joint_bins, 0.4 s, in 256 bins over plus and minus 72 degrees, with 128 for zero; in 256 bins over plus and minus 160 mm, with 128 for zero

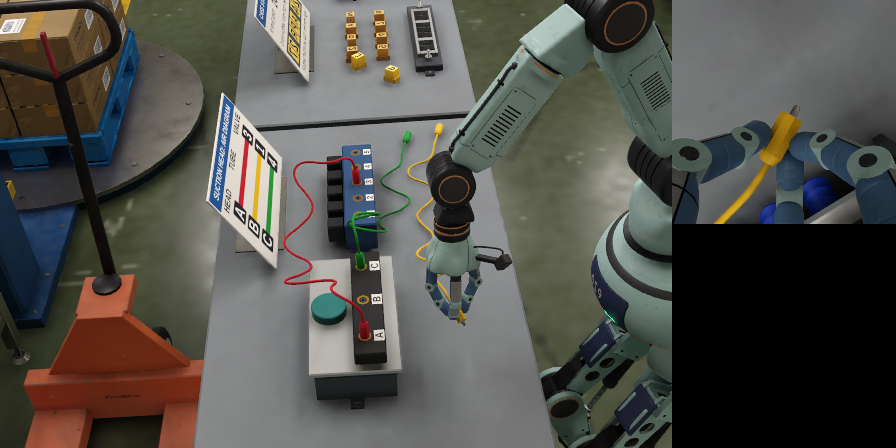R joints -5 13 119 18 38 -28, 399 89 102, 3 21 -98, 95 31 9, 10, tips 0 -18 149, 7 8 147, -5 8 146. Torso joints 271. Base. Camera 751 1121 1266, -11 -74 -66, -97 21 -7

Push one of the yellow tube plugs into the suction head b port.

118 122 127 88 121 153 0 128 128 128 128 128 128 128 128 128 128 128 128 128
